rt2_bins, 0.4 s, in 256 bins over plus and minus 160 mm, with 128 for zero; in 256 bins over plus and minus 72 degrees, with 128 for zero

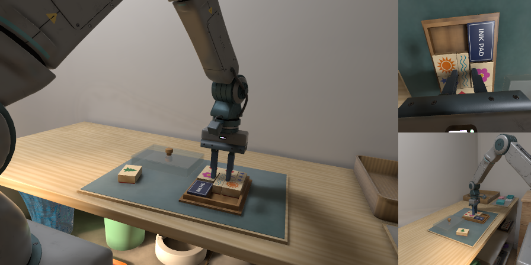R 560 -163 53, 0 0 -100, -5 100 0, 28. Base. Camera -89 -327 341, 91 33 -26, 36 -93 7

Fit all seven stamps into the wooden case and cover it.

0 124 144 138 128 128 117 190 128 128 128
